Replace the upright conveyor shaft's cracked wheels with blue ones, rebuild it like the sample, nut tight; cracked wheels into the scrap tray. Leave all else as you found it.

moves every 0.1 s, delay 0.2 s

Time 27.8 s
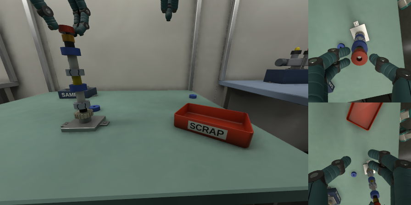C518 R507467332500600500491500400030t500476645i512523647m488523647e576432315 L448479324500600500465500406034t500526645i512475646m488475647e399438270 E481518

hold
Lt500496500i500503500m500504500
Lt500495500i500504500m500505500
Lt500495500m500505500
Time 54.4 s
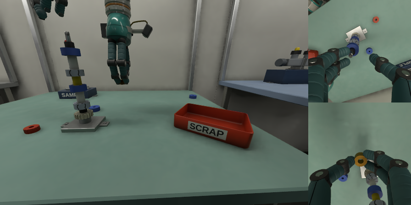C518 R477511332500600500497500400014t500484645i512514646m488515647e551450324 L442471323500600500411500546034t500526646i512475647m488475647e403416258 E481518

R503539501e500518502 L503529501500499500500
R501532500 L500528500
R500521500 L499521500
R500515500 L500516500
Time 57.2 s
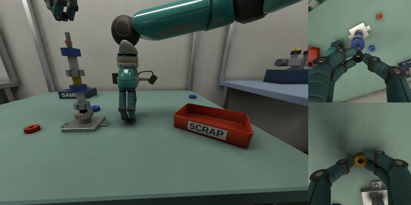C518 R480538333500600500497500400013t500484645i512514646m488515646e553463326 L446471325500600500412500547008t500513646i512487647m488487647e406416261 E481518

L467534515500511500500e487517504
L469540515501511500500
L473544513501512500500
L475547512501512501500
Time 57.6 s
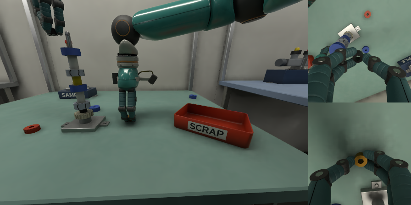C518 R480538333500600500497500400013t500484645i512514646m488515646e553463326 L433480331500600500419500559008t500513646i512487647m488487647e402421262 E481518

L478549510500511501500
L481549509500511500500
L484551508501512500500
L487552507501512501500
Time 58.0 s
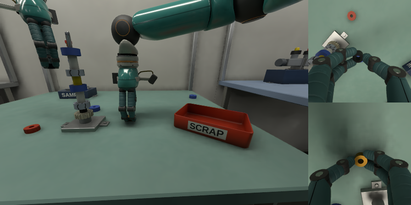C518 R480538333500600500497500400013t500484645i512514646m488515646e553463326 L423501335500600499431500572008t500513646i512487647m488487647e397432265 E481518

L491552505500512501500
L494550504500511500500e499524507
L496544502501508500500e500518505
L498535501501505500500
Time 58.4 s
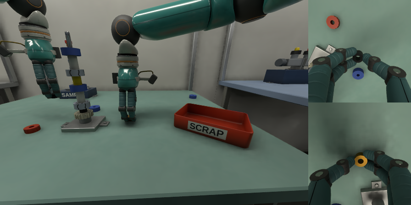C518 R480538333500600500497500400013t500484645i512514646m488515646e553463326 L418523338500600499445500584008t500513646i512487647m488487647e394444268 E481518

L499524501
L500516500
L501508500
hold
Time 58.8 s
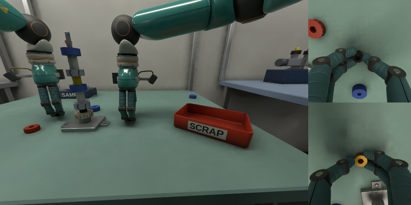C518 R480538333500600500497500400013t500484645i512514646m488515646e553463326 L417537338500600500451500587008t500513646i512487647m488487647e395451271 E481518

hold
R500501500t500506498i500497500m500495499 L500500500t500494498i500504499m500506498
R500500500t500502500i500499500m500498500 Lt500498499i500501499m500502499
Rt500499500i500501500m500501500 Lt500501500i500499500m500499500
Rt500498500i500502500m500502500 Lt500502500i500498500m500498500
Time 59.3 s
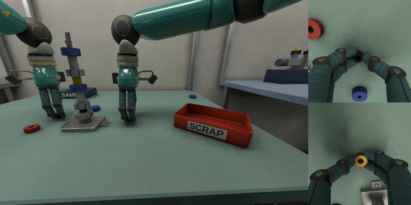C518 R480538333500600500497500400013t500484645i512514646m488515646e553463326 L417538338500600500451500587008t500513646i512487646m488487647e395452271 E481518

Rt500497500i500503500m500503500 Lt500503500i500497500m500496500
Rt500496500i500504500m500504500 Lt500504500i500495500m500495500
Rt500493500i500507500m500507500 Lt500508499i500491500m500491499
Rt500492500m500508500 Li500494500m500494499
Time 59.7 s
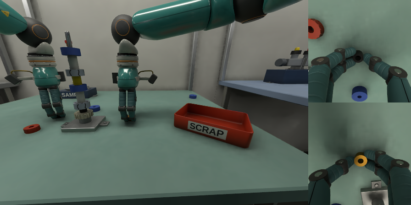C518 R480538333500600500497500400017t500482645i512516646m488517647e553463325 L417538338500600500451500587013t500515646i512485647m488485648e395452271 E481518

Rt500493500m500507500 Li500497500
Rt500497500m500505500 Lm500499500
Rt500501500i500502500
Rt500503500i500499500m500499500
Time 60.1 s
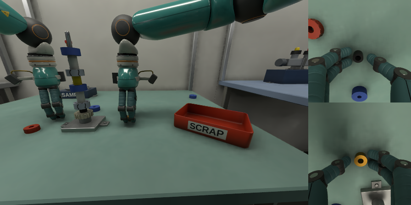C518 R480538333500600500497500400032t500474645i512522646m488524646e553463325 L417538338500600500451500587027t500522645i512478646m488478647e395452271 E481518

R500499500t500504499i500498499m500497499 L500498500t500501500i500499500m500499500
R500492500t500500499i500501500m500499500 L500492500
R500481500t500495500i500506500m500504500 L500485500
R500468499500502504500t500491501i500510501m500508501 L500484500500498499500
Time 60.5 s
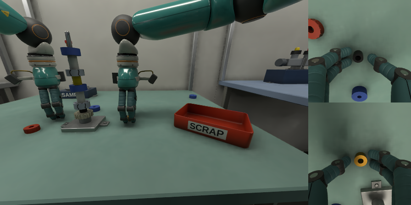C518 R480538333500600500497500400031t500476645i512522646m488525646e553463325 L417538338500600500451500587028t500523645i512478646m488478647e395452271 E481518

R499459497499504507500t500492501e516481498 L500486500501495497500
R497454496499505510500e517479497 L499489500502491495500
R494452493499505512500m500502500e519480496 L499491500503487494500
R491452491499505512500e516483496 L499492499503485493500
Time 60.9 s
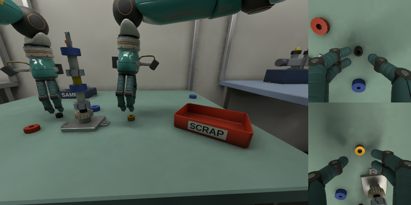C518 R479525332494600500494499400044t500469645i512530647m488530647e557457325 L417532338502600501448500585029t500524645i512477647m488477647e394449269 E481518

R489453490498505512500i500501500e513484496 L499492499503485492500
R487454488498505512500e510484495 L499492499504485492500
R485455487499506512500e507483495 L500491500504485493500
R483460487499506512500 L500492499504485493500
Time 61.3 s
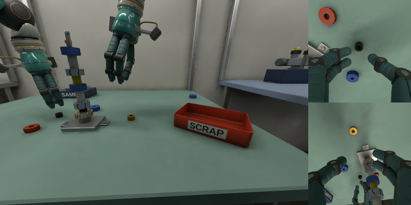C518 R475504329477597499487496401047t500467646i512531647m488532647e564449323 L417528338511599507431503573029t500524645i512477647m488477647e389448265 E481518

R480464488499505511500 L500492499504485493500
R478474491499504509500 L499492499505485493500
R477485495499503508500 L499492499505485493500
R475499500 L499492499505485493500
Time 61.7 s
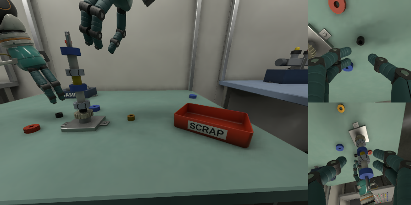C518 R467486323460592501480492402048t500467646i512532647m488532647e565443322 L417524338519597516417507555029t500524645i512477647m488477647e384446259 E481518

R474509503 L500492499505485494500
R474514504 L500493499506485494500
R475513504500500501500e479503501 L500493499506485494500
R481510504e484501500 L500492499506486495500
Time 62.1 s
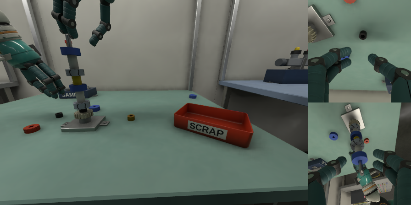C518 R457484323454589501478489403048t500467646i512532647m488532647e558444322 L417521338523593529407512536029t500524645i512477647m488477647e380444252 E481518

R488507503e488504501 L500493498505487495500
R494504501e494502500 L500496499503492497500
Re498500500 L501498500501497499500
hold
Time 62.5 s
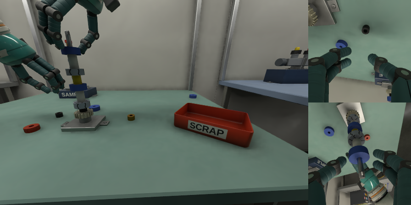C518 R448488324453588501478489403048t500467646i512532647m488532647e550446323 L417517338522588542403517516029t500524645i512477647m488477647e377441247 E481518

hold
Rt500504500i500496500m500495500 L500500499
R501500500t500505500i500495500 L501499498
Rt500505500i500495500m500495500 L502498498
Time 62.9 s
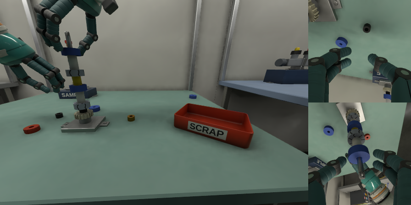C518 R448489324453588501478489403048t500467646i512532647m488532647e549446323 L417517338522587543403517514029t500524645i512477647m488477647e377440246 E481518

Rt500505500i500495500m500495500 L503497497
Rt500505500i500495500m500495500 L504495496
Rt500504499i500497499m500497499 L505494494
Rt500506498i500495499m500495499 L505494493
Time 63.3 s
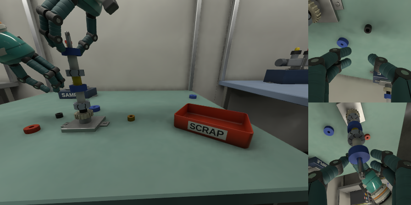C518 R448489324453588501478489403037t500472646i512527647m488527647e550446323 L418516337522587543403517514029t500524645i512477647m488477647e377440246 E481518

Rt500509497i500493498m500495498 L506493492
Rt500508498 L507491491
R500499499t500508498i500492498m500496499 L508490489
R500492499 L508490488
